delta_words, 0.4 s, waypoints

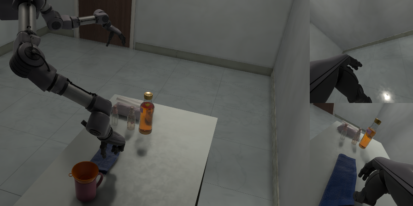R -112 874 1064, -11 99 -1, 64 7 76, 40, tips 15 20 124, 23 75 126, 5 74 125, -11 40 66, -27 37 59. L -199 791 2120, 0 100 0, -92 0 -39, 96, tips 15 12 123, 26 -105 124, 5 -106 125, -16 -106 122, -40 -102 103. Base. Camera 953, 4 50 86, 100 -9 0

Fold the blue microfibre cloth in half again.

R left 2 near 15 tipaway 4 ccw 22 tipright 7 open 1t500499500i500500500m500500500r500501499l500501500 L right 0 B500500500
